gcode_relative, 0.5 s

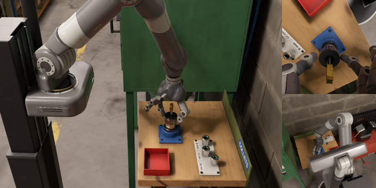R 487 105 108, 0 0 -100, -80 61 0, 62, tips 0 -44 176, 30 108 169, 0 41 178, -30 110 168. Camera 420 -1082 1028, -4 82 -56, 100 5 0

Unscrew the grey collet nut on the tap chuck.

G91 G1 X0.0 Y0.7 Z0.0 A-0.1 B0.3 C-61.6 S62.4
M100 (index) 0.0 10.6 -8.3
M100 (ring) 0.0 8.5 -7.0
